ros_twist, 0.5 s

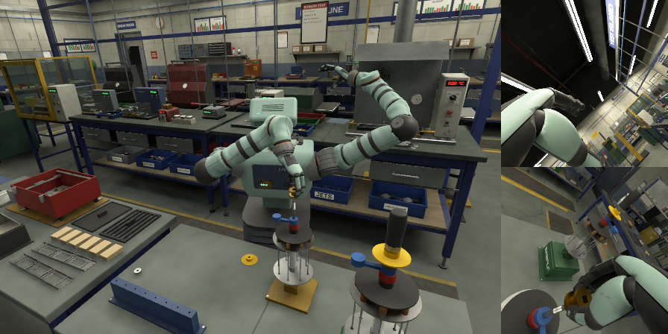R 455 103 405, -1 0 -100, 88 48 0, 16, tips 13 24 104, 20 52 104, 6 53 105. L -152 209 661, -38 -78 -50, 25 43 -87, 81, tips 13 10 103, 18 -89 104, 3 -90 105. Base. Camera 1229 134 812, -90 -19 -39, -19 98 -4

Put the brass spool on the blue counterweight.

right_twist: {linear: {x: -0.001, y: -0.002, z: -0.063}, angular: {x: 0.00, y: 0.00, z: 0.02}}
right_gripper: {position: 0.001}
right_thumb: {thumb_x: 0.000, thumb_y: 0.000, thumb_z: 0.000}
right_index: {index_x: 0.000, index_y: 0.000, index_z: 0.000}
right_middle: {middle_x: 0.000, middle_y: 0.000, middle_z: 0.000}
left_twist: {linear: {x: 0.000, y: 0.000, z: 0.000}, angular: {x: 0.00, y: 0.00, z: 0.00}}
left_gripper: {position: 0.081}
left_thumb: {thumb_x: 0.000, thumb_y: 0.000, thumb_z: 0.000}
left_index: {index_x: 0.000, index_y: 0.000, index_z: 0.000}
left_middle: {middle_x: 0.000, middle_y: 0.000, middle_z: 0.000}
cmd_vel: {linear: {x: 0.000, y: 0.000}, angular: {z: 0.000}}
